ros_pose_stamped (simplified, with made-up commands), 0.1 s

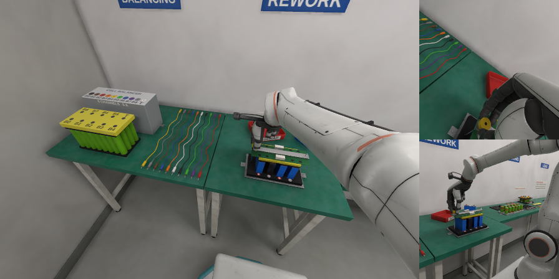R 555 95 148, 0 0 -100, 100 -1 0, 17, tips 21 44 176, 34 84 178, 9 82 178, -14 57 86, -30 57 77. Base. Camera 22 175 626, 72 16 -67, 22 -98 0
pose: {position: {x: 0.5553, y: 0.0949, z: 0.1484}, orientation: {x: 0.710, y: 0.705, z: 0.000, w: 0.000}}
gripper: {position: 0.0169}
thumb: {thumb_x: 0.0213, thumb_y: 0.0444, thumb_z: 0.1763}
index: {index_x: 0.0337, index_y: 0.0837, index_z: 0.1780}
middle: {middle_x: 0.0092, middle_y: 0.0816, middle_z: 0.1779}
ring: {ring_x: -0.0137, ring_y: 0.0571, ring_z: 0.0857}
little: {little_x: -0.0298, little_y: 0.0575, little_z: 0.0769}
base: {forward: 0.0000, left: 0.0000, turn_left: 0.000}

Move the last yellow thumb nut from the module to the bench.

pose: {position: {x: 0.5552, y: 0.0949, z: 0.1485}, orientation: {x: 0.710, y: 0.705, z: -0.001, w: 0.000}}
gripper: {position: 0.0020}
thumb: {thumb_x: 0.0222, thumb_y: 0.0533, thumb_z: 0.1738}
index: {index_x: 0.0328, index_y: 0.0791, index_z: 0.1769}
middle: {middle_x: 0.0090, middle_y: 0.0784, middle_z: 0.1768}
ring: {ring_x: -0.0137, ring_y: 0.0578, ring_z: 0.0829}
little: {little_x: -0.0296, little_y: 0.0581, little_z: 0.0749}
